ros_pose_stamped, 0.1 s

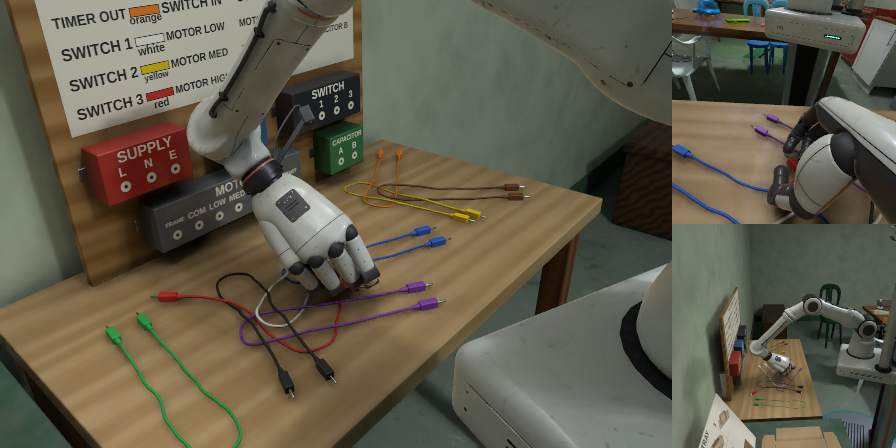R 531 88 19, 2 -47 -88, -100 -4 0, 10, tips 25 44 155, 25 90 156, 9 61 105, -14 57 94, -30 55 84. Base. Camera -104 423 497, 79 -37 -48, -44 -90 -4
pose: {position: {x: 0.5313, y: 0.0883, z: 0.0186}, orientation: {x: 0.700, y: -0.672, z: 0.176, w: 0.168}}
gripper: {position: 0.0099}
thumb: {thumb_x: 0.0248, thumb_y: 0.0442, thumb_z: 0.1548}
index: {index_x: 0.0247, index_y: 0.0896, index_z: 0.1563}
middle: {middle_x: 0.0093, middle_y: 0.0611, middle_z: 0.1046}
ring: {ring_x: -0.0138, ring_y: 0.0574, ring_z: 0.0940}
little: {little_x: -0.0301, little_y: 0.0553, little_z: 0.0844}
base: {forward: 0.0000, left: 0.0000, turn_left: 0.000}

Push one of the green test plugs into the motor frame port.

pose: {position: {x: 0.5307, y: 0.0895, z: 0.0216}, orientation: {x: 0.699, y: -0.672, z: 0.176, w: 0.170}}
thumb: {thumb_x: 0.0250, thumb_y: 0.0435, thumb_z: 0.1548}
index: {index_x: 0.0246, index_y: 0.0894, index_z: 0.1562}
middle: {middle_x: 0.0092, middle_y: 0.0613, middle_z: 0.1049}
ring: {ring_x: -0.0138, ring_y: 0.0574, ring_z: 0.0941}
little: {little_x: -0.0301, little_y: 0.0553, little_z: 0.0839}
base: {forward: 0.0001, left: -0.0001, turn_left: 0.000}
